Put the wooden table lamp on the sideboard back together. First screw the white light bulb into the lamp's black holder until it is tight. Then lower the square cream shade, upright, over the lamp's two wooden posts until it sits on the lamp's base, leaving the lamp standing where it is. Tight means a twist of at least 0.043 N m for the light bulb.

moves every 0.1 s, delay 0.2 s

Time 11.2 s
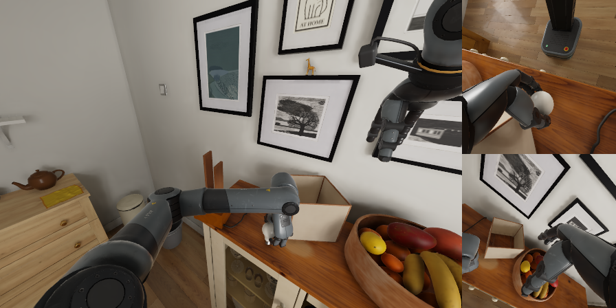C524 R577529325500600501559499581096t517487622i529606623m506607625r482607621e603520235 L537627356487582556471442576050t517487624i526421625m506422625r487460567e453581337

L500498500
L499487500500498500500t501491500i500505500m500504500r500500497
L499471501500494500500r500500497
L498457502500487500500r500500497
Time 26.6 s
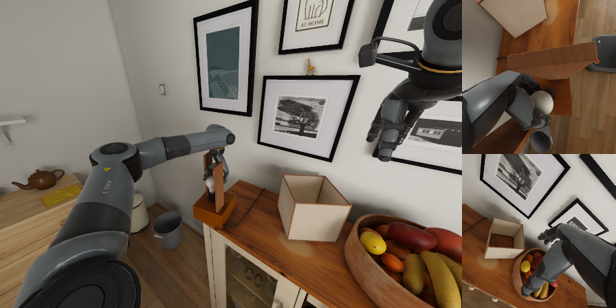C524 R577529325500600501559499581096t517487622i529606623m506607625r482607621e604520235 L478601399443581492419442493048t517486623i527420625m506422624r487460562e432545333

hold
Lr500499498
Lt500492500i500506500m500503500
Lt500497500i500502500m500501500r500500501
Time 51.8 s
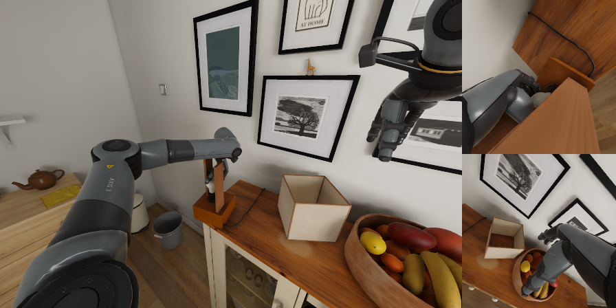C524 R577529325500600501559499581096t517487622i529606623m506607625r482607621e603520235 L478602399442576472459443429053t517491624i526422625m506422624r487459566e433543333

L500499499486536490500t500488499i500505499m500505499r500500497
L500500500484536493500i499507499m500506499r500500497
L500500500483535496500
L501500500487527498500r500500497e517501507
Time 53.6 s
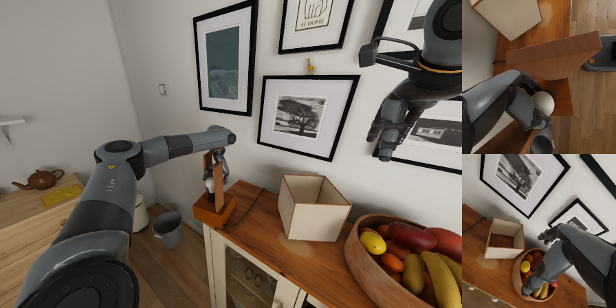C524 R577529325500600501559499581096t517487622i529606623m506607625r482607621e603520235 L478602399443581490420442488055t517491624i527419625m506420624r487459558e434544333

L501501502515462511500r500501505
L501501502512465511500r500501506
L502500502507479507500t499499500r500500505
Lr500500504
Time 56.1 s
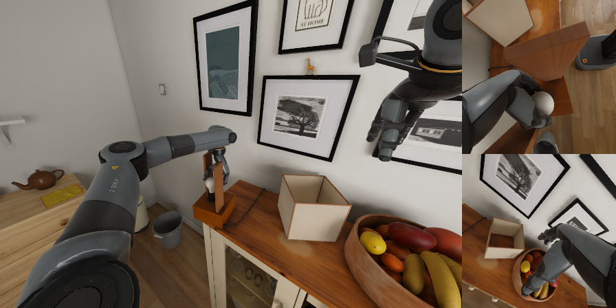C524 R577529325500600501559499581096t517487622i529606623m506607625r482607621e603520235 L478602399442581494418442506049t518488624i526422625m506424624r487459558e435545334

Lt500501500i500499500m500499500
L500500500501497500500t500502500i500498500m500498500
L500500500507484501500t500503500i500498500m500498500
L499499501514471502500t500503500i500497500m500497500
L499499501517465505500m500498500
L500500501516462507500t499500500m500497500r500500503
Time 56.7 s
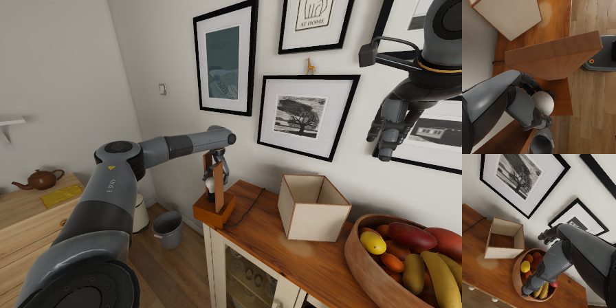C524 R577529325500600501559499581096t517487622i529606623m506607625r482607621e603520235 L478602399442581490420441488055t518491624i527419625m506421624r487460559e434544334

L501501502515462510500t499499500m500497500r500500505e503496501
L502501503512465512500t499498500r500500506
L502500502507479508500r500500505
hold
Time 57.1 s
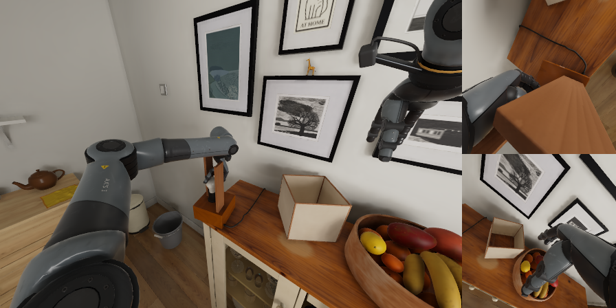C524 R577529325500600501559499581096t517487622i529606623m506607625r482607621e604520235 L478602399442578475450442435058t517491624i527417625m506417624r487460562e431543332

hold
L499500499500500500500
hold
hold
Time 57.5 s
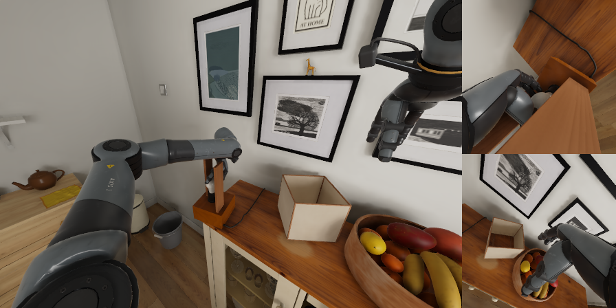C524 R577529325500600501559499581096t517487622i529606623m506607625r482607621e604520235 L478602399442576471461443428058t517491624i527417625m506417624r487460566e433543333

Lt500498500i500503500m500503500
L500500500500501500500t500500499i500505500m500505500
L500500499499503499500t500500499
L500499499498506497500t499500500i500505500m500505500
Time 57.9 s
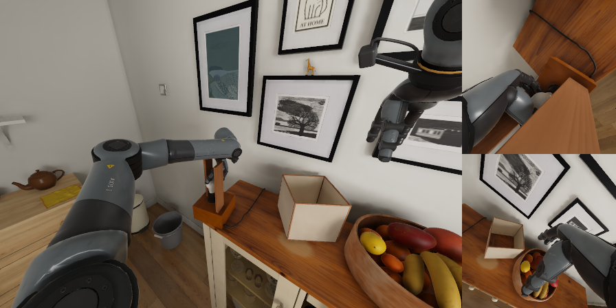C524 R577529325500600501559499581096t517487622i529606623m506607625r482607621e603520235 L478603399442576471461443428056t517491624i527418625m506418624r487460566e433543333

L500499499494517493500t500496500i500501500m500501500
L500499498490529490500t500491500i500503500m500502500r500500499
L499499498487535490500t501487499i500504499m500503499r500500497
L499499498485537491500i500505499
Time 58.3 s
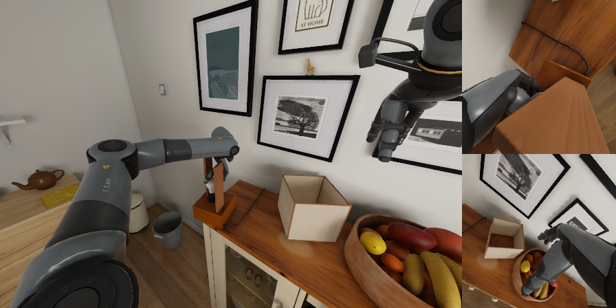C524 R577529325500600501559499581096t517487622i529606623m506607625r482607621e603520235 L478602399442578478444442441051t517490623i526422625m506422624r487460566e431543332

L500500499484536494500i499508499m500505499r500500497
L501500499484533497500t498491499i499509499r500500497e518502507
L501500499490520499500
L501499499497507500500t497490499r500500497
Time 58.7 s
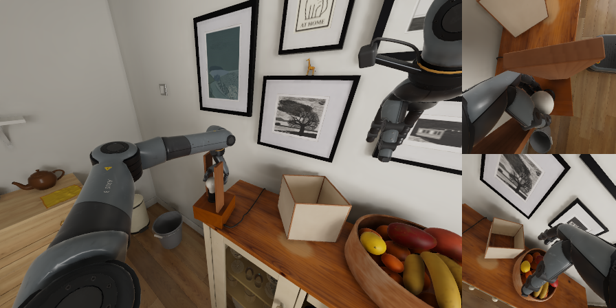C524 R577529325500600501559499581096t517487622i529606623m506607625r482607621e604520235 L478602399443582492419442493048t519487623i526421625m506423624r487460563e432545333

L500498498
Lr500499497
Lt498492500i500506500m500502500r500500498
Lt500498500i500502500m500501500r500500501
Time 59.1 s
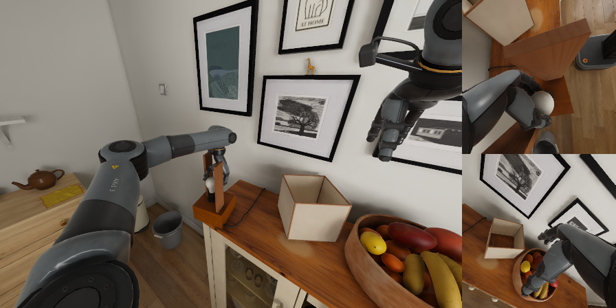C524 R577529325500600501559499581096t517487622i529606623m506607625r482607621e604520235 L478602399442581494418443505048t518487623i526422625m506424624r487460560e436544334

Lt500501500i500499500m500499500
Lt500502500
L500499499501497500500t500502500i500499500m500498500
L500499500507484501500t500503500i500498500m500498500
L501498501513473501500t500505500i501494500m500493500r500500501
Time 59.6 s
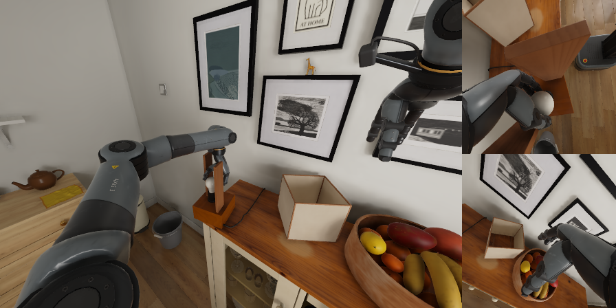C524 R577529325500600501559499581096t517487622i529606623m506607625r482607621e603520235 L478602399442581494418442505052t518489623i527420625m506422625r487460560e436544334

L504492501510478501500i501493500m500492500r500500504
L508484502505489501500t499503500i500495500m500493500r500500505
L508478502t499501500
L505477501501499500500t499500500r500500503
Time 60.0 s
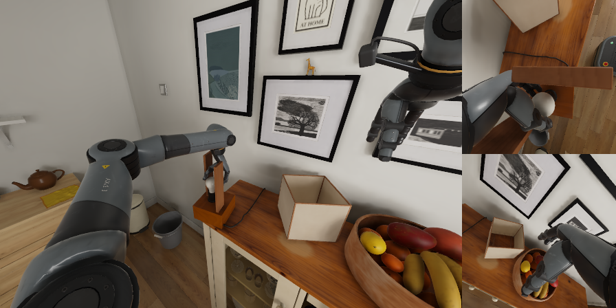C524 R577529325500600501559499581096t517487622i529606623m506607625r482607621e604520235 L480600399444582487423443473063t518494624i527414625m506415625r487460562e432543333

L502486500
L500495500
hold
hold
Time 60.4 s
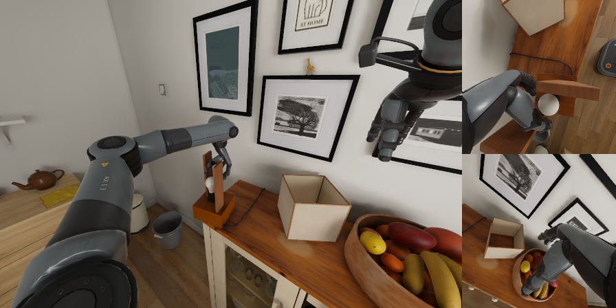C524 R577529325500600501559499581096t517487622i529606623m506607625r482607621e603520235 L481592399444582487423443470065t517494624i527413625m506413625r487460566e433541333

hold
hold
R500498499 L500498499
R500494499e500494500 L500494499e501493500
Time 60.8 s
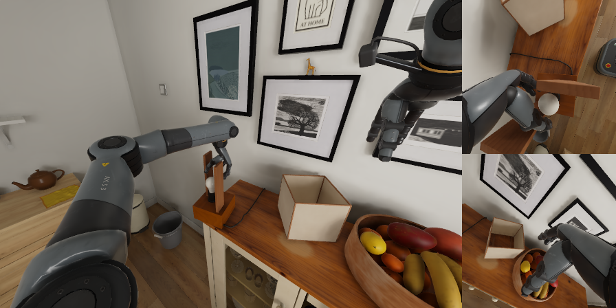C524 R577529325500600501559499581096t517487622i529606623m506607625r482607621e603520235 L481592399444582487423443471065t517494624i527413625m506413625r487460566e433541333

R499488500e500488500 L500488499e501486500
R500482500e500483501 L500482500e501482500
R500477499e499480501 L499477500e500480500
R500476499e499478501 L500475499e500479500
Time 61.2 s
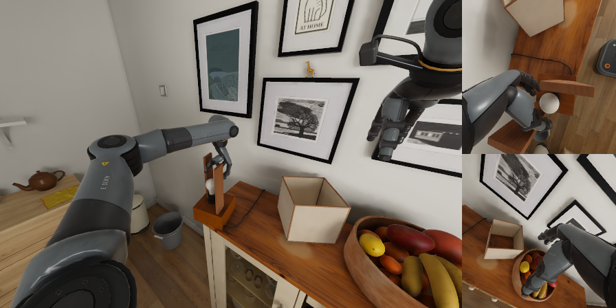C524 R577528325500600501559499581096t517487622i529606623m506607625r482607621e603521235 L482592399444582487423443471065t517494624i527413625m506413625r487460566e433541332

R500477500e499478500 L500476499e500479500
R500479500e499479500 L500479500e501480500
R500481500e500482500 L500482500e501481500
R500483500e501483500 L500483500e500482500
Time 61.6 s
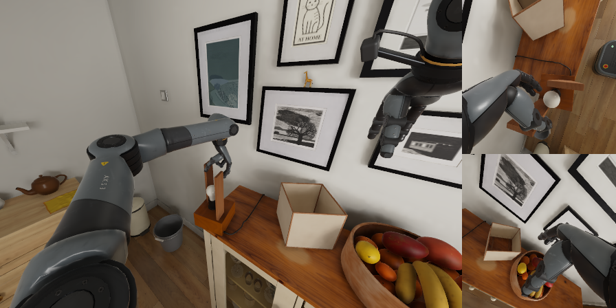C524 R577527325500600501559499581096t517487622i529606623m506607625r482607621e603520236 L481590399444582487423443471065t517494624i527413625m506413625r487460566e433541332

R500482500e501481500 L500482500e500482500
R500480500e500480500 L500480500e500480500
R500479500e500480500 L500480500e501480500
R500480499e500480500 L500480500e500481500
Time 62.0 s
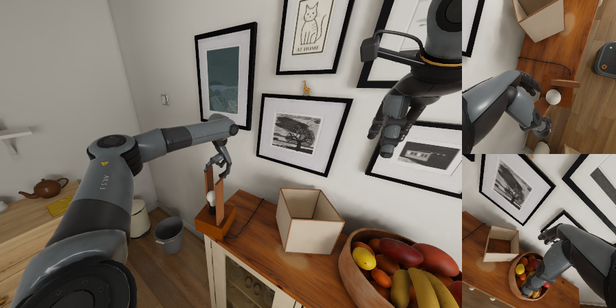C524 R577527325500600501559499581096t517487622i529606623m506607625r482607621e603520236 L481591399444582487423443471065t517494624i527413625m506413625r487460566e433541332

R500482499e501481500 L500481499e500481500
R500482500e501481500 L500481499e500480500
R500480500e500480500 L500480500e500480500
R500480500e500480500 L500480500e501480500
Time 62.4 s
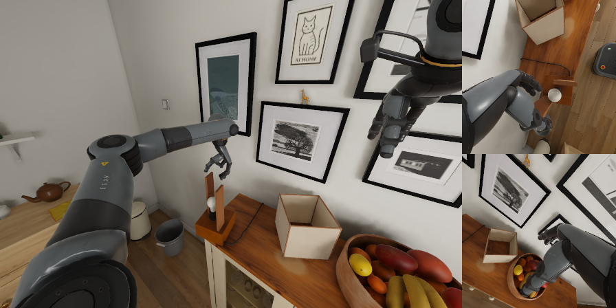C524 R577527325500600501559499581096t517487622i529606623m506607625r482607621e603520236 L481591399444582487423443471065t517494624i527413625m506413625r487460566e433541333

R500483500e501481500 L500483500e500481500
R500488500e502485499 L500488500e500484501
Re502492499 Le500491500
hold
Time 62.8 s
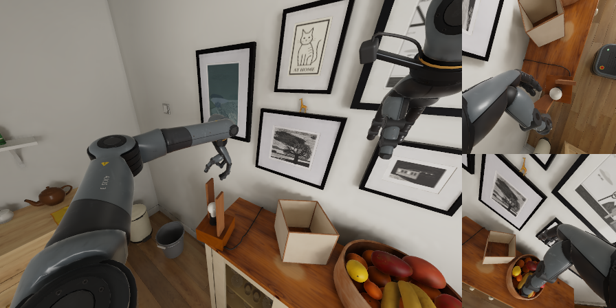C524 R577528325500600501559499581096t517487622i529606623m506607625r482607621e603521236 L481591399444582487423443471065t517494624i527413625m506413625r487460566e433541333

hold
hold
hold
L516506496501484498500t500497500i500502500m500502500
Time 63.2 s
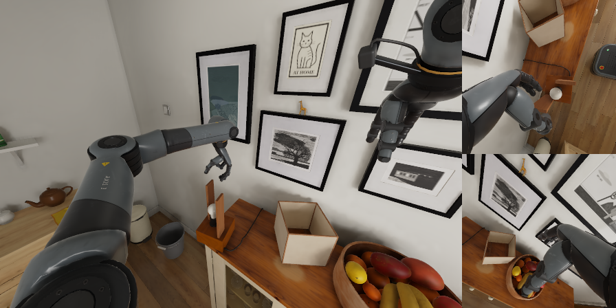C524 R577529325500600501559499581096t517487622i529606623m506607625r482607621e603520235 L481593399444582487423443471065t517494624i527413625m506413625r487460566e433541332

L533514493502467495500i500501500m500501500
L540518492503462495500t500493500i500503500m500503500r500500499
L540518492504461495500t500499500i500499500m500501500r500500501
L539518490505461495500t500496500i500502500m500503500r500500499
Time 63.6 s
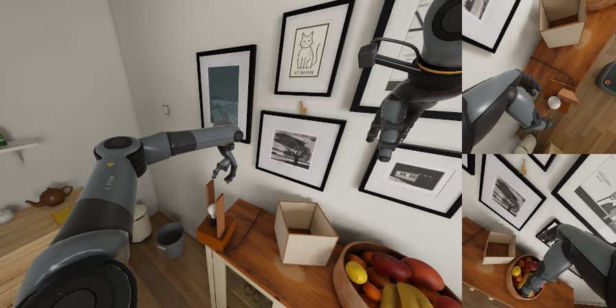C524 R577529325500600501559499581096t517487622i529606623m506607625r482607621e604520235 L491597397454584472434447447061t517492624i527414625m506414625r487460566e436542334

R500499499 L537517490506462496500t500501500m500501500r500500501e508502503
L537517489506462497500e514501505
L538517489507461497500e517503506
L539518489507461498500e522505507
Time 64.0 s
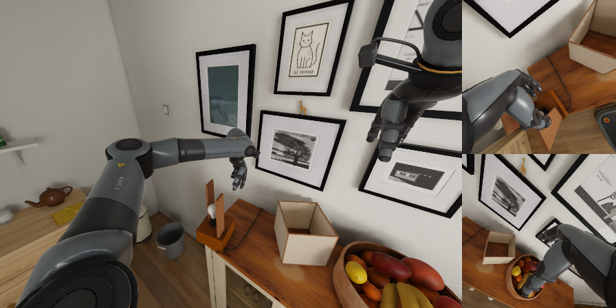C524 R577529325500600501559499581096t517487622i529606623m506607625r482607621e603520235 L509605393481589459473455415057t517489624i527416625m506416625r487460566e439543335

L540518489507461499500e527506507
L539518489507461501500e534508507
L539517489507462501500e541509506
L540517488507462502500e548509503
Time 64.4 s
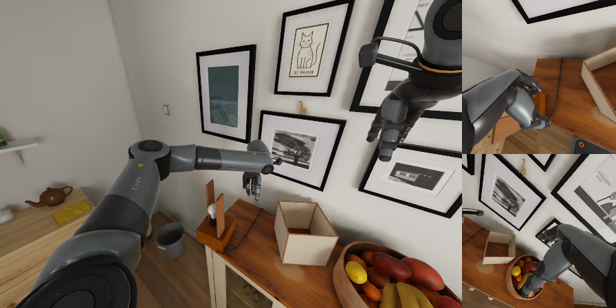C524 R577529325500600501559499581096t517487622i529606623m506607625r482607621e604520235 L527613388506593464526464411057t517490624i527416625m506416625r487460567e449546338

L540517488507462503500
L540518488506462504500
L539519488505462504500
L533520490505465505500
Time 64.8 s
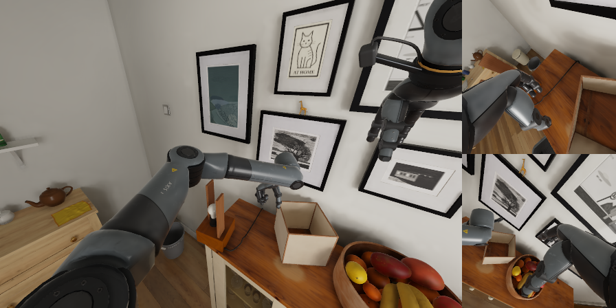C524 R577529325500600501559499581096t517487622i529606623m506607625r482607621e604520235 L545621383519596481573473438057t517490624i527416625m506416625r487460567e470550340

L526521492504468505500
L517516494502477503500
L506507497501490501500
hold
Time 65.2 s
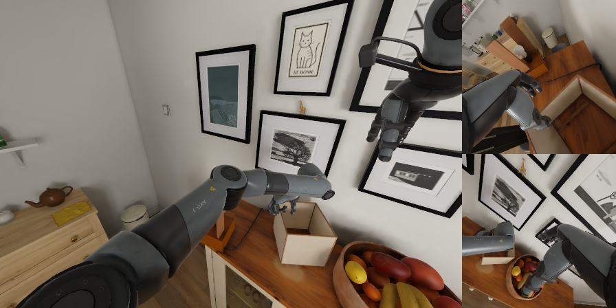C524 R577529325500600501559499581096t517487622i529606623m506607625r482607621e603520235 L559630380518598496596481481057t517490624i527416625m506416625r487460567e496560331

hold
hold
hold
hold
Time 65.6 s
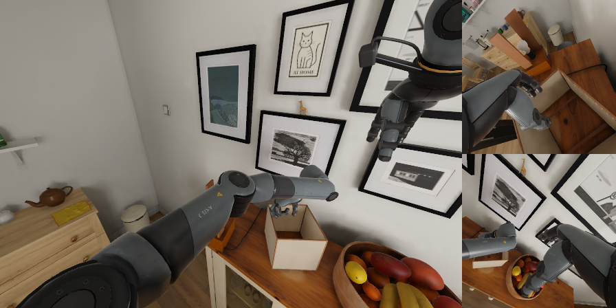C524 R577529325500600501559499581096t517487622i529606623m506607625r482607621e604520235 L560631380518598497597482485057t517490624i527416625m506416625r487460567e502563328

L505498509500517500500
L508496517500535500500e493492504
L508496520500541500500e491492507
L509496520500541500500e490494507
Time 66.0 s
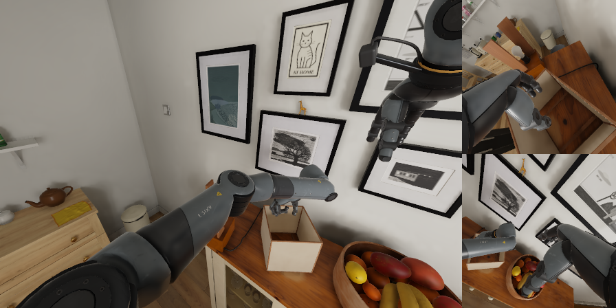C524 R577529325500600501559499581096t517487622i529606623m506607625r482607621e603520235 L560631382517598494593482468057t517490624i527416625m506416625r487460567e500563329

L509497520499541500500e488493508
L510496520499541499500
L510497519500541499500
L510499518500541499500
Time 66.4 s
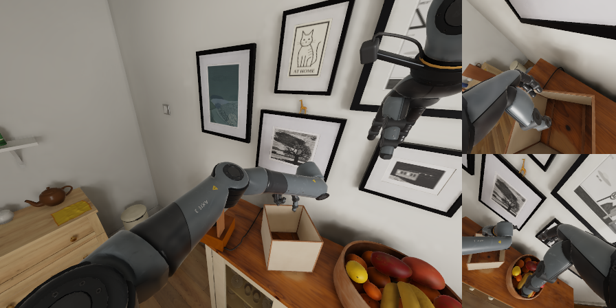C524 R577527325500600501559499581096t517487622i529606623m506607625r482607621e603519235 L565628391510598484557482420057t517490624i527416625m506416625r487460567e497558331

L509504517500540499500
L507507515500535499500
L503507508500521500500
hold
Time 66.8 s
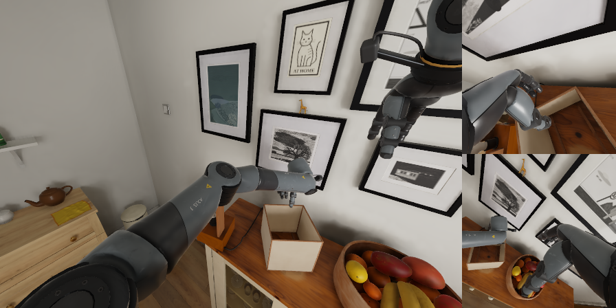C524 R577527325500600501559499581096t517487622i529606623m506607625r482607621e603519236 L568628398500598481501481402057t517490624i527416625m506416625r487460567e493559334

L501500500500501499500
hold
hold
hold
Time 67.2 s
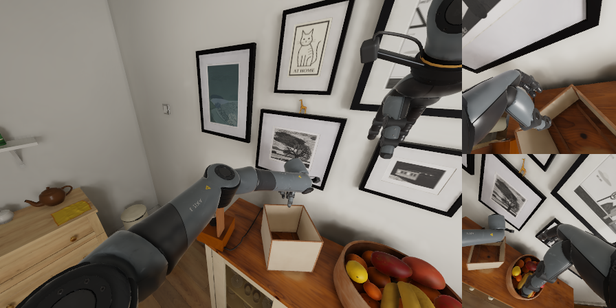C524 R577527325500600501559499581096t517487622i529606623m506607625r482607621e603519235 L569629400498598482488481402057t517490624i527416625m506416625r487460567e492561334

hold
L499501500
L498501500
hold
hold
